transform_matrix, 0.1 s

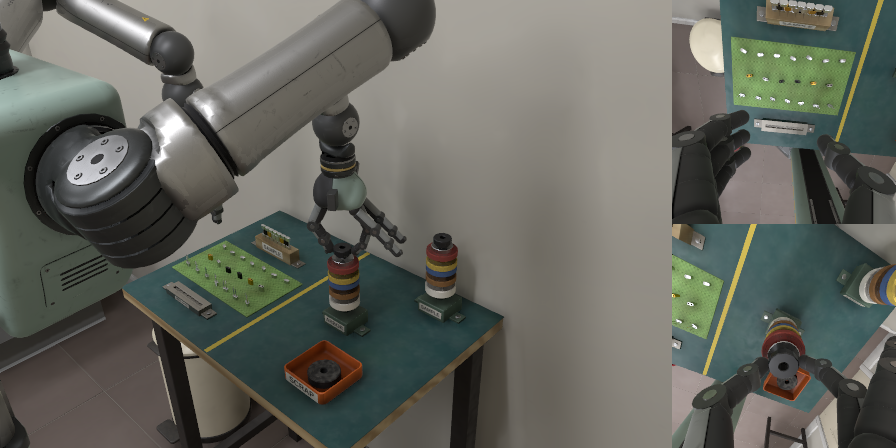R 519 -93 924, 0 -1 -100, 49 -87 1, 30, tips 0 -25 145, 23 102 129, 0 23 147, -23 102 129. L 435 209 934, -1 0 -100, 0 -100 0, 74, tips 0 46 145, 23 -46 146, 0 -45 147, -23 -45 146. Base. Camera -189 -775 1530, 62 61 -50, 68 -73 -5
right matrix: 0.871 0.490 -0.004 0.519 0.490 -0.871 -0.012 -0.093 -0.009 0.009 -1.000 0.924; gripper: 0.030; thumb: 0.000 -0.025 0.145; index: 0.023 0.102 0.129; middle: 0.000 0.023 0.147; ring: -0.023 0.102 0.129
left matrix: 1.000 -0.003 -0.005 0.435 -0.003 -1.000 0.002 0.209 -0.005 -0.002 -1.000 0.934; gripper: 0.074; thumb: 0.000 0.046 0.145; index: 0.023 -0.046 0.146; middle: 0.000 -0.045 0.147; ring: -0.023 -0.045 0.146
base: 0.000 0.000 0.000

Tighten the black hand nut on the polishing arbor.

right matrix: 0.915 0.403 -0.001 0.519 0.403 -0.915 -0.013 -0.094 -0.006 0.012 -1.000 0.923; gripper: 0.012; thumb: 0.000 -0.005 0.137; index: 0.023 0.097 0.134; middle: 0.000 -0.007 0.133; ring: -0.023 0.097 0.134
left thumb: 0.000 0.047 0.145; index: 0.023 -0.045 0.146
